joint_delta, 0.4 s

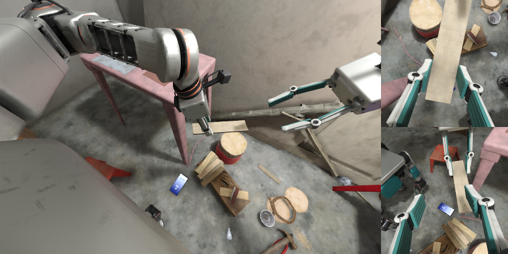R joints 127 31 -69 81 -83 107 -113, 642 -55 778, -49 66 -57, 77 63 8, 71. L joints 134 45 -86 133 103 -91 64, 577 116 664, 21 -27 -94, -80 -60 -1, 43. Torso joints 15. Camera 342 37 1039, 45 28 -85, 53 -85 0

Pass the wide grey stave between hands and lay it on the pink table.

R441489535437550459541497 L589511553474668467415490
